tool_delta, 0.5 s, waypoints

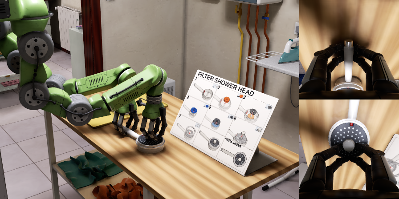R 16 748 1444, 0 100 0, 66 0 75, 24, tips 18 -20 147, 18 20 147, -18 7 142, -18 -8 143. L -103 790 1586, 0 100 0, 78 0 63, 17, tips 18 15 146, 18 -18 146, -18 -18 146, -18 16 146. Base. Camera 806, 0 38 93, 100 0 0

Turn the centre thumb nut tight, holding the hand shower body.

R512484500500500620485t500511496i500485495m500499499r500501499 L499499499500501501485t500471482i501540475m501538479r501468484 B500500500
